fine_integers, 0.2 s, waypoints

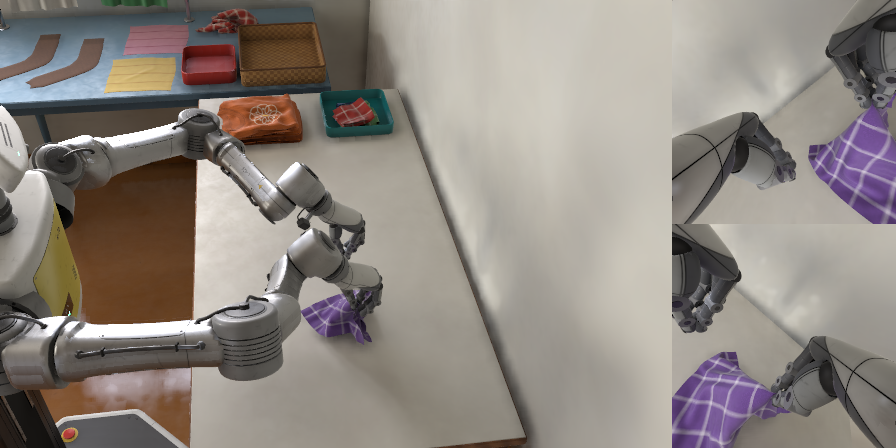R 717 35 123, 0 0 -100, 99 11 0, 0, tips 17 40 135, 26 52 135, 6 52 136, -11 51 131. L 712 199 123, 0 0 -100, -100 7 0, 0, tips 17 -43 135, 25 -53 135, 7 -55 136, -11 -55 131. Base. Camera 498 -952 1288, 12 73 -68, 99 -14 2
71692,3496,12295,20899,23428,16,0,1671,4008,13535,2579,5152,13484,587,5204,13564,-1103,5138,13104,71189,19899,12317,-21436,22942,41,0,1713,-4265,13528,2456,-5319,13530,650,-5470,13561,-1141,-5532,13121,0,0,0

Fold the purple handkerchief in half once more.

71676,3504,12304,20873,23450,8,0,1971,6711,12437,2071,3901,12930,608,4459,13109,-1104,5193,13103,71177,19922,12294,-21438,22942,41,50,1814,-4668,13427,2559,-5556,13542,652,-5484,13566,-1139,-5538,13120,-1,-5,-2
